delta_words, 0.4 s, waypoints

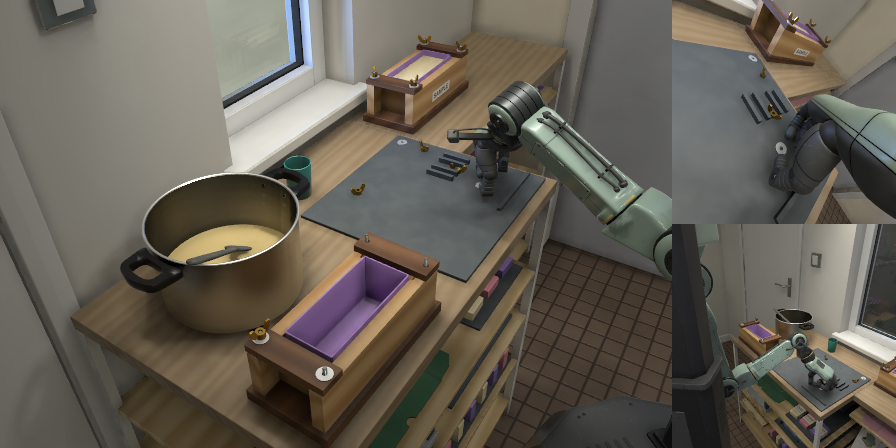R 268 692 1041, 1 100 0, 9 0 100, 18, tips 22 30 129, 23 82 130, 8 52 90, -14 48 80. Base. Camera 703, -3 60 80, 100 4 0

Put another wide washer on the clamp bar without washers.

R left 1 down 7 tipaway 0 close 1t500502500i500499500m499500500r500499500 B500500500
